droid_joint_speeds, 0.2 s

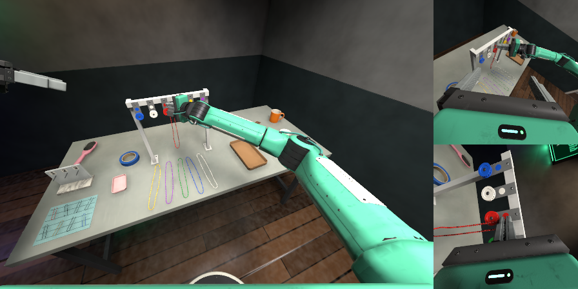R joints 76 4 -75 72 -144 22 -48, 768 224 1186, 61 77 -16, 18 6 98, 3. L joints 49 69 0 105 -72 87 -4, 531 421 1367, 56 -64 -52, -67 -73 17, 110. Torso joints 705. Camera 140 3 1503, 74 0 -67, 0 -100 0

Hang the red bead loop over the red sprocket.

[-0.04, -0.09, 0.05, -0.02, -0.10, 0.06, 0.02, 1.00, 0.00, 0.00, 0.00, 0.00, 0.00, 0.00, 0.00, 0.00, 0.000]
